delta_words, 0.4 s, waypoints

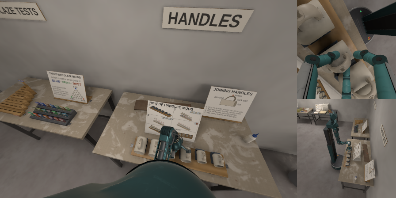R 158 781 214, -6 97 -23, -95 -12 -28, 37, tips 0 -27 153, 23 14 152, -23 13 153. Base. Head 18 48. Camera 893, 0 74 67, 100 0 0

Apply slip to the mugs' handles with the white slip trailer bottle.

R left 2 up 4 near 2 tipaway 0 open 1t500500500i501500499m500500499 B500500500
